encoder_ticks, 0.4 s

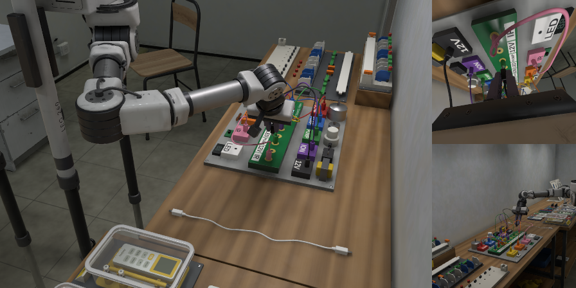R joints 71 87 -91 118 -69 66 134, 665 33 113, 1 56 -83, -100 4 1, 11. Torso joints 641. Base. Camera 799 -908 677, -25 80 -55, 95 30 0
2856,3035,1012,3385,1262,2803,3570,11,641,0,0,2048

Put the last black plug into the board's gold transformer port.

2856,3016,997,3384,1244,2799,3567,0,642,0,0,2048
